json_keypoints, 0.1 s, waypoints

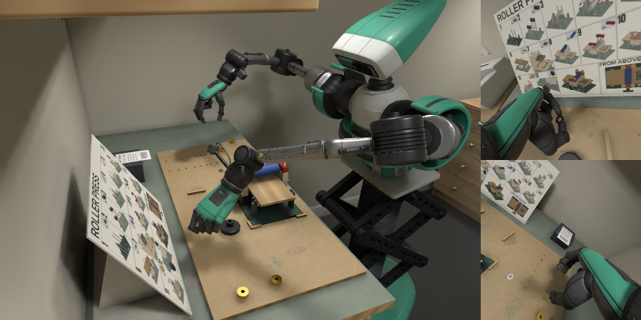R 528 -312 983, -1 0 -100, 100 0 -1, 44, tips 15 17 125, 23 76 125, 6 76 125, -10 40 66, -21 39 60. L 677 110 851, 12 -21 -97, -87 -50 0, 5, tips 18 -32 107, 18 -60 108, 7 -45 63, -10 -43 56, -22 -42 50. Base. Camera 831 767 1415, -32 -82 -47, -93 36 1
{"right": {"points": [528.9, -313.0, 1103.0, 496.2, -312.3, 983.2, 559.9, -312.4, 982.8], "thumb": [14.9, 17.4, 124.6], "index": [23.4, 75.9, 125.1], "middle": [6.1, 76.3, 125.3], "ring": [-9.8, 39.9, 66.0], "little": [-21.1, 39.3, 59.6]}, "left": {"points": [662.3, 136.0, 967.6, 665.9, 103.9, 851.3, 687.8, 116.5, 851.3], "thumb": [17.8, -32.1, 106.6], "index": [18.3, -59.6, 108.4], "middle": [6.5, -45.1, 62.6], "ring": [-10.0, -43.2, 55.8], "little": [-21.7, -41.6, 50.5]}, "base": [0.0, 0.0, 0.000]}

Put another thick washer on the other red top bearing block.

{"right": {"points": [527.8, -312.5, 1103.9, 495.2, -312.0, 984.0, 559.9, -312.7, 983.8], "thumb": [14.9, 17.7, 124.6], "index": [23.4, 75.5, 125.0], "ring": [-9.8, 39.9, 66.2], "little": [-20.9, 39.3, 59.6]}, "left": {"points": [610.2, 111.9, 987.8, 616.3, 81.9, 871.3, 634.2, 92.1, 871.4], "thumb": [18.3, -36.1, 104.3], "index": [20.0, -52.9, 105.1], "middle": [6.5, -45.1, 62.5], "ring": [-10.1, -43.5, 55.7], "little": [-21.3, -41.6, 50.4]}, "base": [0.0, 0.1, 0.000]}
